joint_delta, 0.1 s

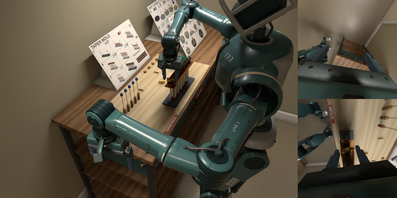R joints 103 34 -101 120 -83 87 -1, 362 -115 1047, -1 -10 -100, 100 -9 0, 50. L joints 105 72 -95 89 -85 99 -77, 451 449 1108, 0 0 -100, 100 -8 0, 110. Torso joints 464. Base. Camera 202 854 1742, 21 -73 -65, -97 -23 -5

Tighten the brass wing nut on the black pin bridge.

R493537515516500473483500 B500500500
